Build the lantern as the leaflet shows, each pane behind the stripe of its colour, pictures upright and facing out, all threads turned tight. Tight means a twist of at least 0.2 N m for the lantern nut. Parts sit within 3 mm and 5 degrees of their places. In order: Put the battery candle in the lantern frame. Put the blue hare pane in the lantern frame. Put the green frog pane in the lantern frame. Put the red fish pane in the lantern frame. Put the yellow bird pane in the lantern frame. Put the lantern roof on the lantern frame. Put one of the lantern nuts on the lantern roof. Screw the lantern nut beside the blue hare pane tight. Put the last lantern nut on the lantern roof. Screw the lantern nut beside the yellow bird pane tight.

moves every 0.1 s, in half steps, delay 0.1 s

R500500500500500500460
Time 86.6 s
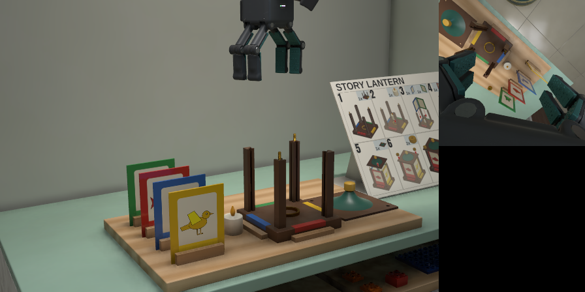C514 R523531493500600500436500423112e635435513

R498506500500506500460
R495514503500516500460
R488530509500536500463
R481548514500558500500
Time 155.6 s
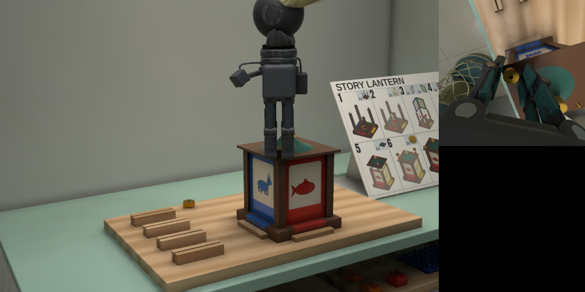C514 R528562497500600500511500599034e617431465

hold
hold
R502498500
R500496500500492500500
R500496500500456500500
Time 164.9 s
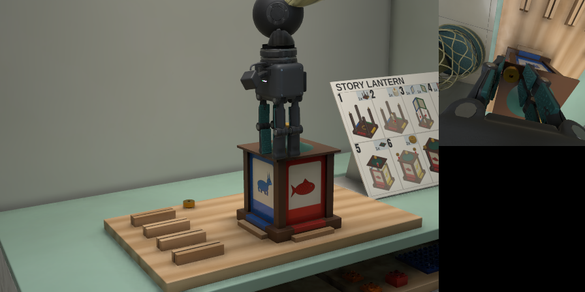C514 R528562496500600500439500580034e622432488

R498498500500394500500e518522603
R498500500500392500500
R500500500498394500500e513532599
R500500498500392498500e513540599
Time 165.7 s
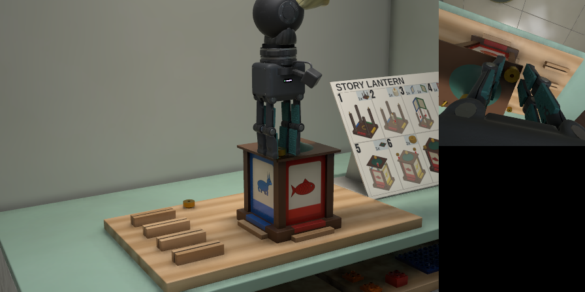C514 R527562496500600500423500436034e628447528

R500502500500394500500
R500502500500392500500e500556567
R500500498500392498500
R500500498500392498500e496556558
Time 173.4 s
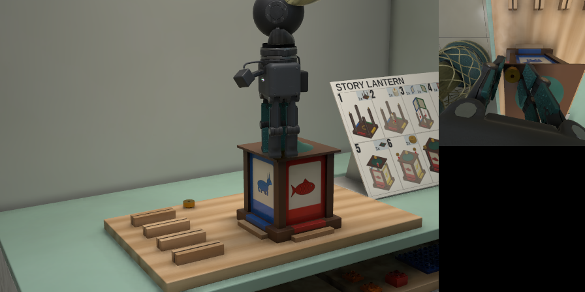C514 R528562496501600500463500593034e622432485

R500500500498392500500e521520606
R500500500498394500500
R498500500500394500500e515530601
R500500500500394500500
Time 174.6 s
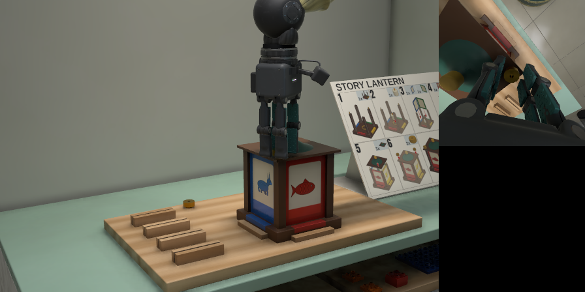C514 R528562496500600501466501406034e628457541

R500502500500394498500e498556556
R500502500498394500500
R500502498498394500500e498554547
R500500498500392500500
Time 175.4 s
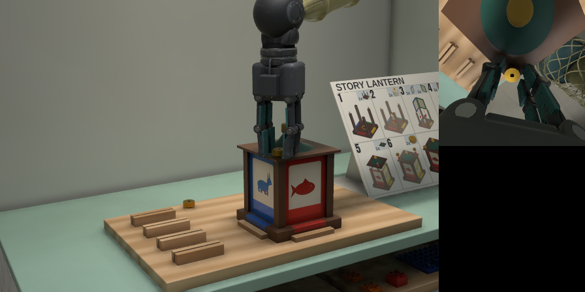C514 R528563496500600500595500469034e626479560

R500500498500392500500e493548526
R500500500500394500500
R502502500500394500500e493546524
R500500500500394500500
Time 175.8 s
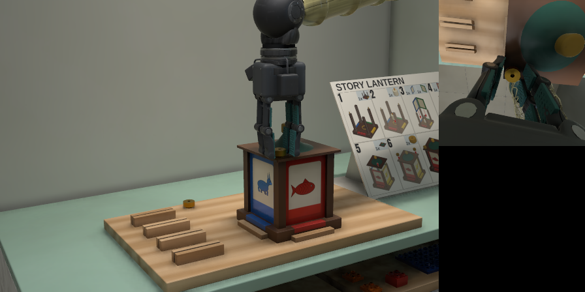C514 R528563496500600500589500546034e625489565

R500500500500392500500e492542518
R500500500500394500500e493542516
R500502498500394500500e491542514
R500500498500394500500
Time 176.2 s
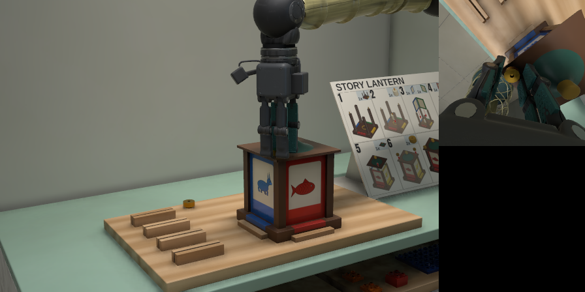C514 R528563496500600500528500596034e623498568

R500500498500392500500e492536512
R500500500500398500500
R498502500500438500500
R500500500500478500500
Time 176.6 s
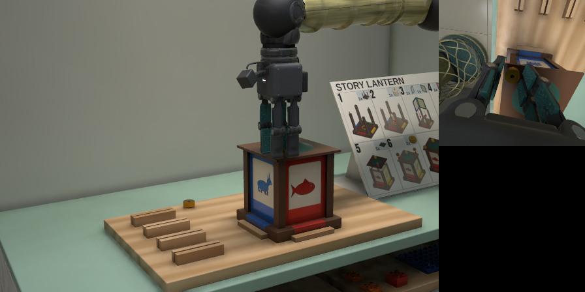C514 R528563496501600500456501590034e622504570

hold
R500498500500500500480
R500500500e498506502
hold
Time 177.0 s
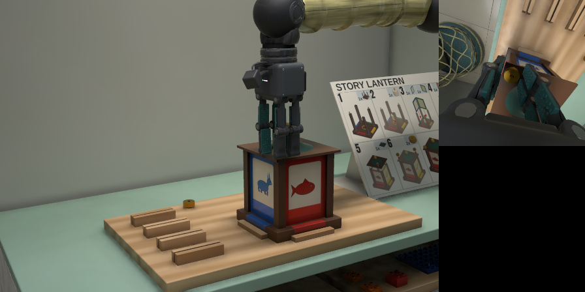C514 R528563496501600500452501588023e622504570

hold
hold
hold
R500500500500546500500e503486495
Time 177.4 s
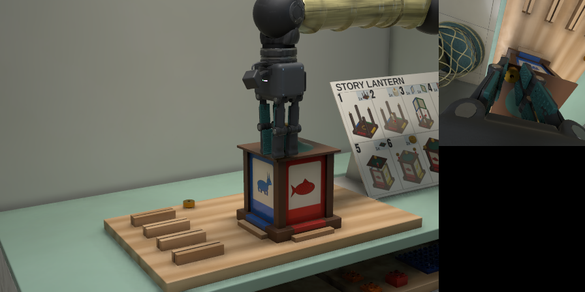C514 R528563496501600500452501588022e622504571

R500500500500590500500
R500500500500606500500e505464487
R500500500500606500500e506468489
R500500500500606500500
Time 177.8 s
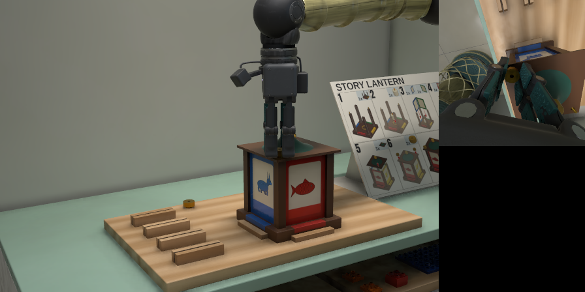C514 R528563496500600500522500597022e623498568

R500500498500606500500e505462485
R500500498502606500500
R500500498500606500500e504460481
R500500498500606500500
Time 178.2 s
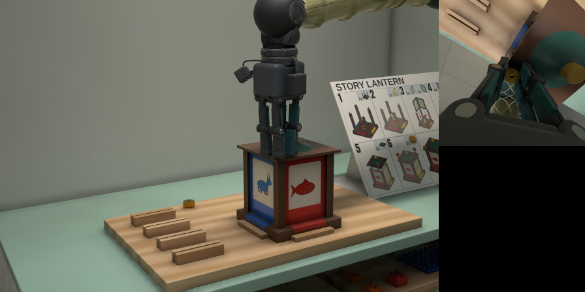C514 R528563496500600500585500552022e625489565

R500502498500604500500e504460479
R500502498500608500500
R500502498500608500500e505458474
R500502498500606500500
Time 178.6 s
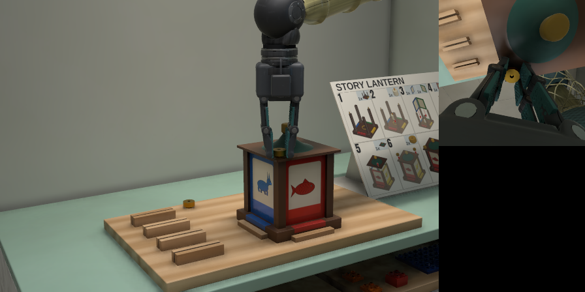C514 R528563496500600500597500476022e626479560

R500502498500606498500e504456469
R500502498500606498500
R500502498500606500500e502452463
R500502498500606500500
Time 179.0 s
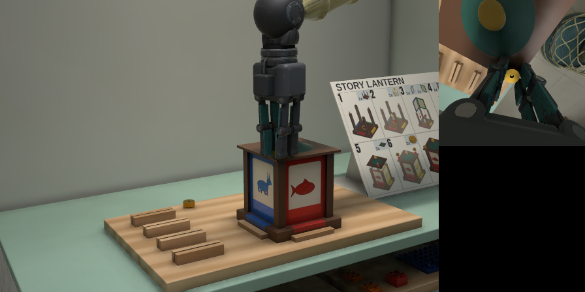C514 R528563496500600500550500414022e627469552

R498502498500606500500e501450457
R498502498502608500500
R498502498502606500500e499450447
R498502498500606500500
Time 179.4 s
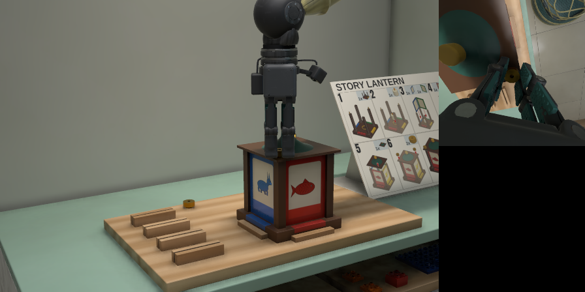C514 R528563496500600500474500404022e628458542

R500502500500606500500
R498502500500606500500e495446429
R498502500502606500500e493452430
R498502500502606500500
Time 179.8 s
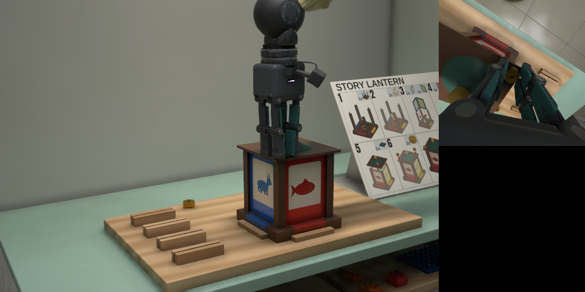C514 R528563496500600499413500451022e628447528

R498502500502606500500e490452414
R500502500502606500500
R500502500502606500500e486460407
R500502500502606498500
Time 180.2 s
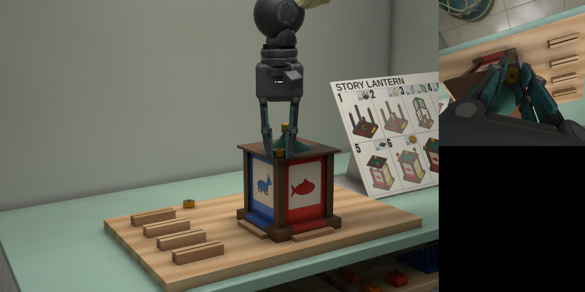C514 R528563496500600500404500528022e626437510

R500502500502606498500e483470399
R500500500502608500500
R500500500502606502500e482480397
R500500500502608500500
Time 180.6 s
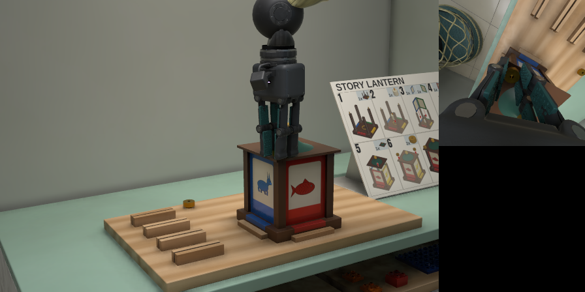C514 R527563497500600499452501588022e622432489

R502500500502602500511e479490400
R502500498502566500500
R502500500502526500500
R500500502500506500500
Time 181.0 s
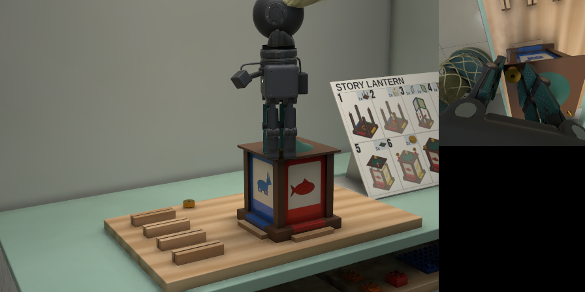C514 R528563496500600500498500600034e620431476

hold
hold
hold
R500486500
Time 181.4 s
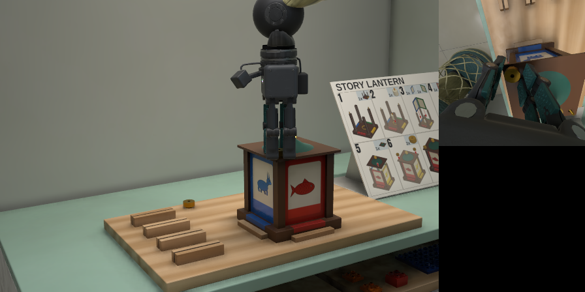C514 R528563497500600500499500600034e620431476

R498472502
R490458510500498500500
R478452523500492500500
R464466540500474500500e496510548
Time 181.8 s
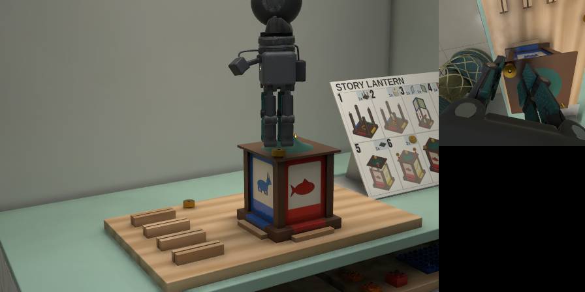C514 R525554499500600500496500600034e622430476

R452488553500454500500e480524580
R442500563500432500500e473538604
R436502567500414500508e474548616
R437500569500404500500e474556618
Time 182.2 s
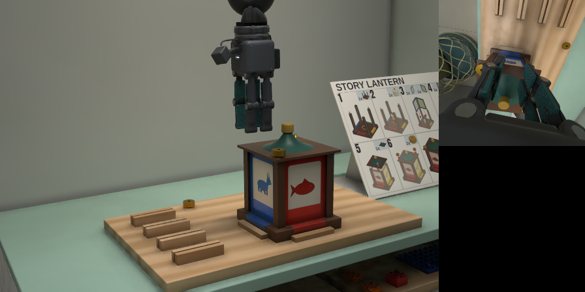C514 R513553512500600500451500587036e617437497

R437500569500400500500e473562614
R437502569500398500500e473568606
R437506569500398502500e471574596
R436522567500400502500e465580587
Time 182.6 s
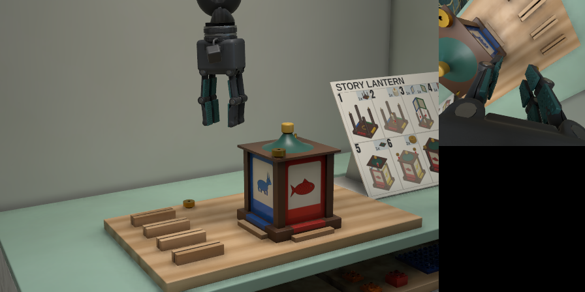C514 R500553527501600500404501530042e611452520

R438542566500400502500e458590581
R440572564500404500500e454598571
R447596556500412500500e451604559
R458608542500432502500e456592544
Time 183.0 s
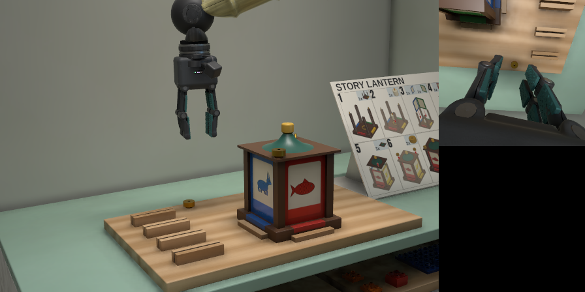C514 R487567541501600499408501460042e601473536

R471610529500454502500e464578532
R484602512500476502500e472558520
R494594501e480544512
R499570496502498502500e487528507
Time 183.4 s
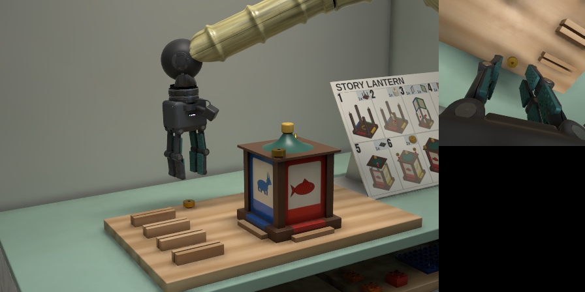C514 R483590545501600499419501441042e594487541

R502542498
R502516498
R502506498
R500500498
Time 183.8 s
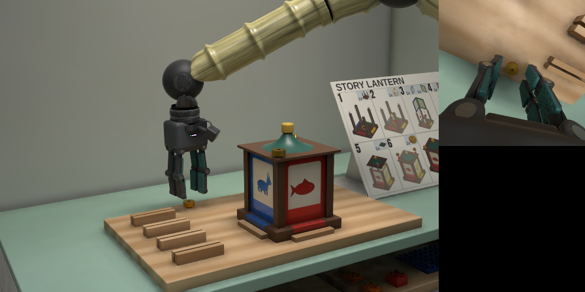C514 R483595545501600500420501441042e593490541

hold
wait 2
R500508500
R500516500
R500520500
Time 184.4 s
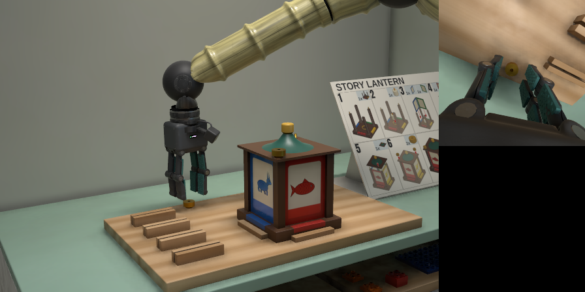C514 R483597545501600500419501441042e592490541

R500520500
R500520498
R500522498
R500514500
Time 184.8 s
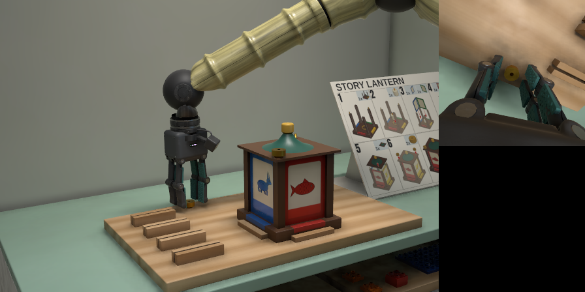C514 R483602545501600500419501441042e591492541

hold
hold
R500500498498500500472
hold
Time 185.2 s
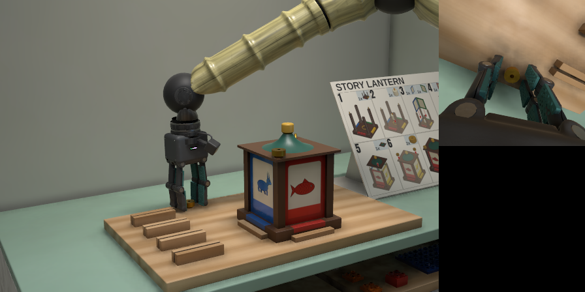C514 R483602545501600500419500441040e591493542

hold
hold
hold
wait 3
R500486498500498500500
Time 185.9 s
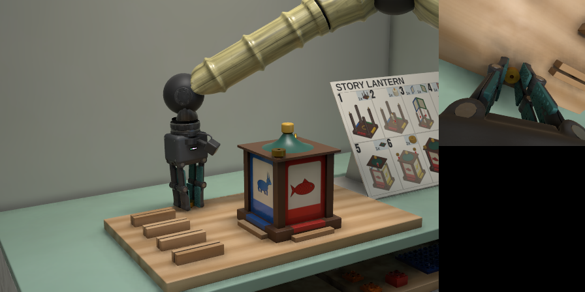C514 R483602545501600499419500441022e591493542

R502468498500494500500
R510440498500480500500e526474507
R520416496500460500500e540466516
R532396495500436500500e554458523
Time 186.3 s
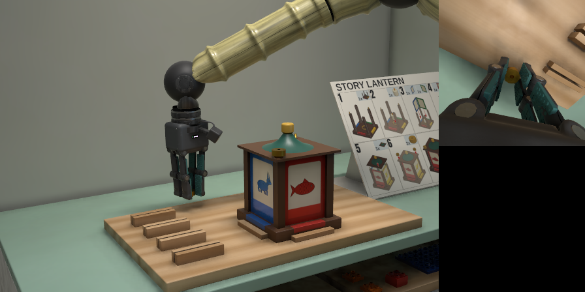C514 R485591544500600500430500429022e596488543

R540390494500418500500e561458526
R543388493500406500500e565464529
R545390492500402498500e564472529
R547400492500400498500e560478530
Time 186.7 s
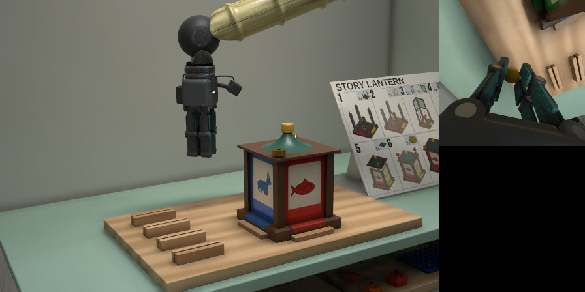C514 R494567543500600500489500401022e610479549

R547412492500400498500e558486531
R547440492500400498500e550500532
R545464492500398498500e546510535
R545486492500398498500e543518538
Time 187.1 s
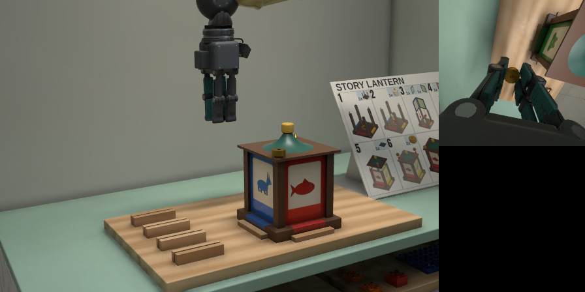C514 R504553541500600500560500420022e622478557

R547498490500400498500e541524538
R547502490498400500500e541526538
R547500492498398500500e540528536
R545498492500398500500e538528533
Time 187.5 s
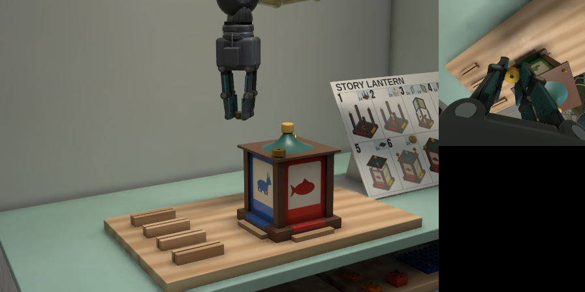C514 R514553539500600500599500483022e631483565

R545500490500400498500e535528531
R547500490500400498500e535528529
R547500492500400500500e537528529
R547500492500400500500e536530527
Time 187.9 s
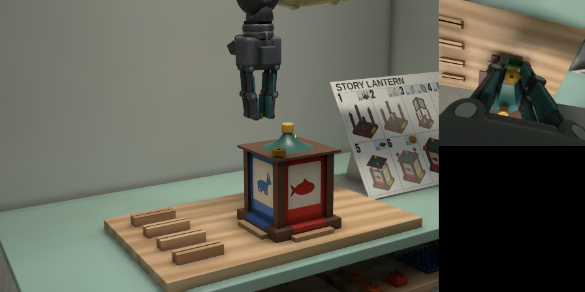C514 R524553538500600500584500554022e639489571

R545500490500400500500e534530525
R545502490500400498500e534528524
R545500490500402498500e533528522
R543510491500410498500e529530520
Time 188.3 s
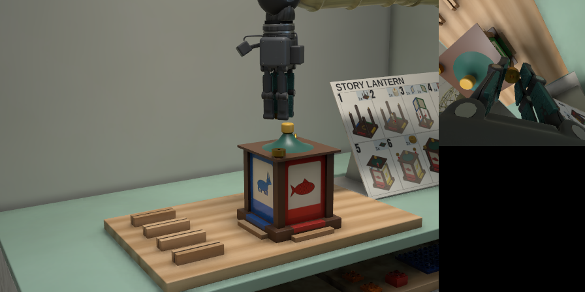C514 R534553536500600500525500597022e647495577

R535522493500422500500e525530519
R523528495500444500500e517526515
R513528495500466498500e508522510
R506518499500484498500
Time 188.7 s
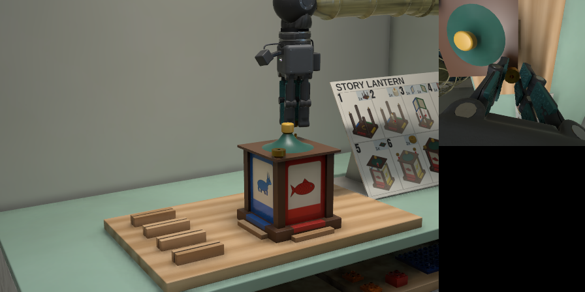C514 R540559535500600500481500598022e651501580

hold
hold
R500498498
hold
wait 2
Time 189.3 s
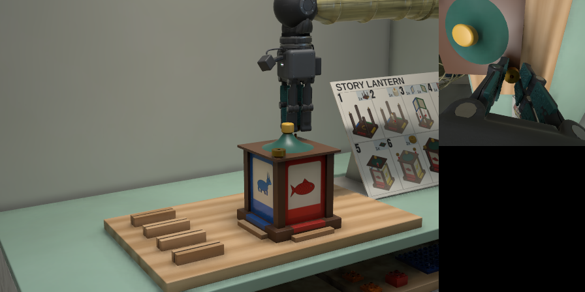C514 R540560535501600500479500598022e651502580

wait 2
R500502498
R500506498500500502500
R498508498
R500506500
R500504500
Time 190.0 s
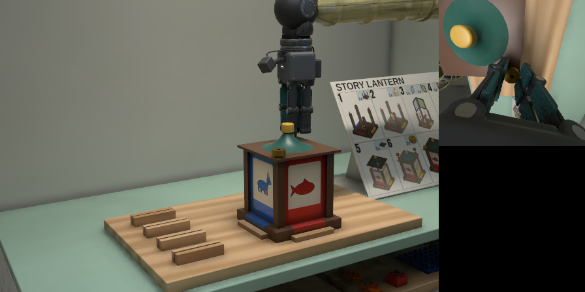C514 R540561535500600500479500598022e651502580

R500504500
R500504498
R500506498
hold
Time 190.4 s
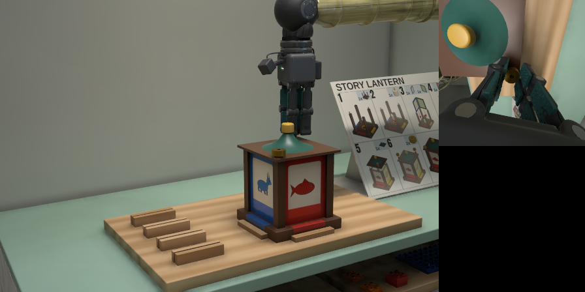C514 R540562535500600500479500598022e651502580

R500502498
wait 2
R500502498
R500506498500508500500
R500506498500544500500
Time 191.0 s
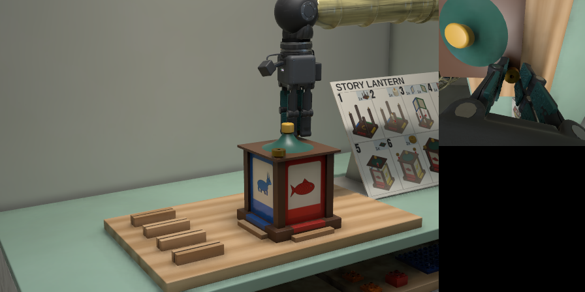C514 R540563535500600500480500598022e651502580

R499504496500582500500e501484494
R499504496498598500500
R499504496498602500500e502476491
R499504496500604500500
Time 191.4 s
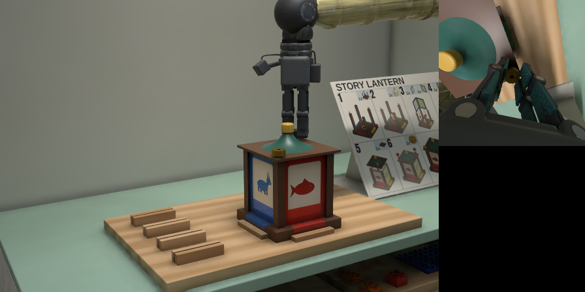C514 R540563535500600500537500593022e652498579

R499504496500606500500e500474490
R499504496498606500500
R499504496498610498500e499470486
R499504496500610498500
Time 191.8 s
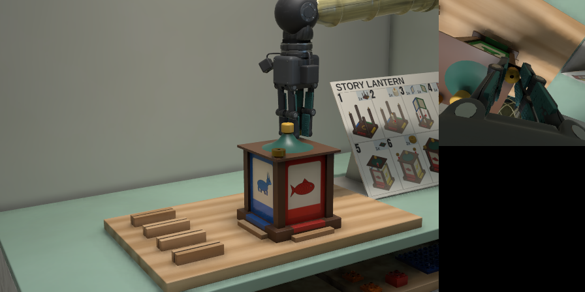C514 R540563535500600500592500540022e652491576

R499504496500610500500e501468484
R499504496500610500500
R499504496498610500500e498466480
R499504496500610498500
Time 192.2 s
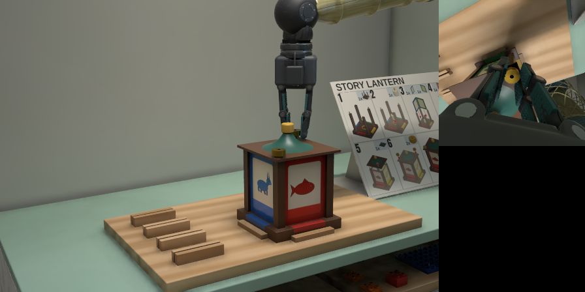C514 R540563535500600500592500461022e652484572

R499504496500610498500e495464478
R499504496500610500500
R499504496498610500500e496460472
R499504496498610500500e494460471
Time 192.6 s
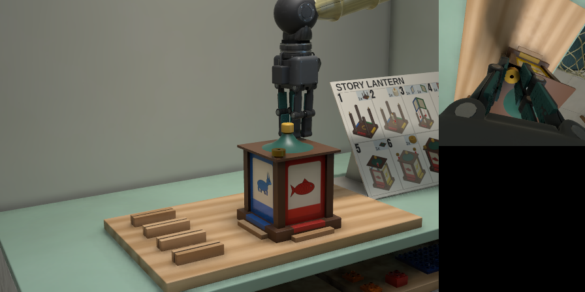C514 R540563535500600500535500406022e652475566

R499504496500610498500
R499504496500610498500e490456463
R499504496500610500500
R499504496500608500500e489454459
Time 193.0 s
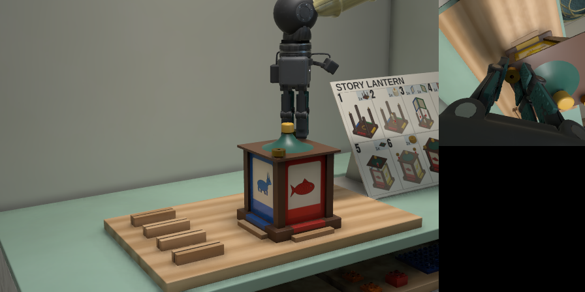C514 R540563535500600500456500410022e650465559

R499504496500610500500
R499504496498610500500e485450450
R499504496500610500500
R499504496500610500500e481452439
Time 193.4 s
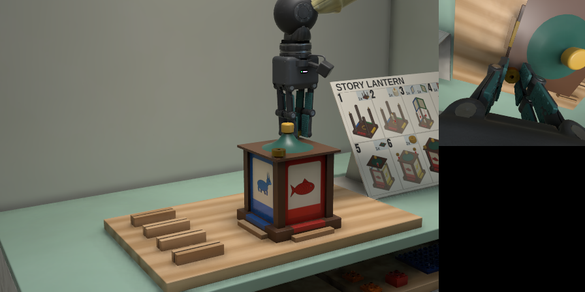C514 R540563535500600500404500471022e648454548

R499504496500610500500
R499504496500610500500e475452430
R499504496500610500500
R497504497500610500500e467456421
